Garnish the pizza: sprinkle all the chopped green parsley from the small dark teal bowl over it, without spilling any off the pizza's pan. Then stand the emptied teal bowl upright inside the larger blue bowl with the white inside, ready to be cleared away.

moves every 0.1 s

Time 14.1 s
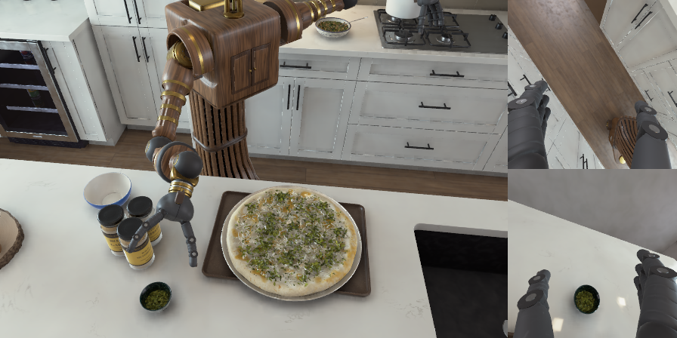C544 R445694378480538410407464505126t500425645i523574647m500574647r477574647e418716496 L676671640523592467431491428126t500576645i523426647m500426647r477426647e600662696

R490514493510526477500
R491515493509527479500
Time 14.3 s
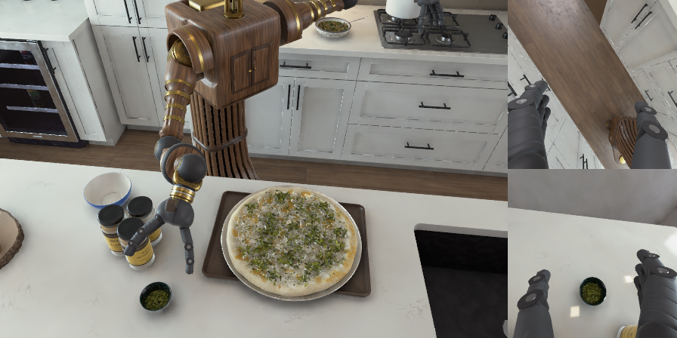C544 R443698376470549418405480522126t500425645i523574647m500574647r477574647e427713493 L676671640523592467431491428126t500576645i523426647m500426647r477426647e600662696

R491514494507528482500
R492513495505528484500
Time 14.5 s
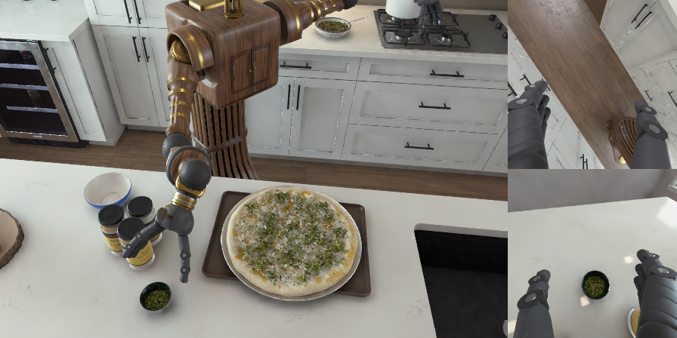C544 R441700376463556426408488537126t500425645i523574647m500574647r477574647e435708489 L676671640523592467431491428126t500576645i523426647m500426647r477426647e600662696

R493511497503525488500
R494509499501520492500
